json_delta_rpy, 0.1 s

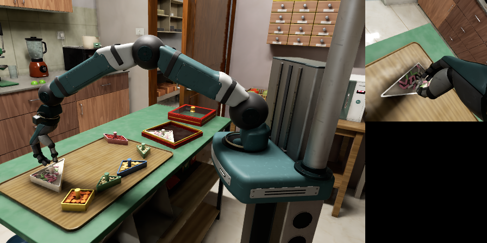R 702 -138 77, -34 20 -92, 85 -36 -39, 29, tips 15 25 124, 21 68 125, 4 70 125. Base. Camera 354 680 519, -13 -93 -34, -99 12 4

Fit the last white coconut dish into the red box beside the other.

{"arm": {"position": {"x": -0.1, "y": 0.3, "z": -7.1}, "grip": 0.23, "thumb": {"thumb_x": 0.0, "thumb_y": 1.1, "thumb_z": 0.0}, "index": {"index_x": 0.0, "index_y": -1.7, "index_z": 0.0}, "middle": {"middle_x": 0.0, "middle_y": -1.5, "middle_z": 0.5}}}
